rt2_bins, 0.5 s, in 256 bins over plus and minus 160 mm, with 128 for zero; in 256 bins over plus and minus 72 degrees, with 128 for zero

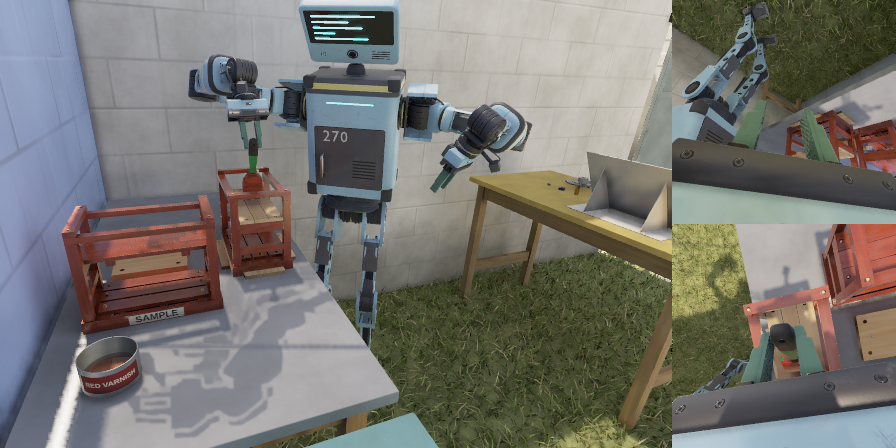R 489 -196 1191, 33 28 -90, 58 -81 -4, 26. L 417 330 1103, -22 -43 -88, 90 -44 -1, 42. Base. Camera 1518 285 1402, -91 -20 -37, -23 97 4

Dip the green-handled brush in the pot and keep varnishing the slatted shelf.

0 128 128 123 129 129 127 255 128 128 128 128 128 128 158 128 128 128
